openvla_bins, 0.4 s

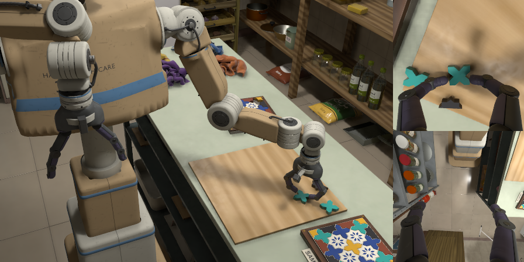R -225 67 952, 0 82 58, 92 -22 32, 126, tips 0 -74 146, 0 74 147. L 340 206 1473, 0 82 58, -82 -33 47, 37, tips 0 27 130, 0 -27 131. Base. Camera 1843, 0 -82 -58

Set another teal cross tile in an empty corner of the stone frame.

128 128 128 128 128 128 255 128 128 128 128 128 128 127 131 131 128 128 128 63 128 124 128 128 132 128 128 128 128
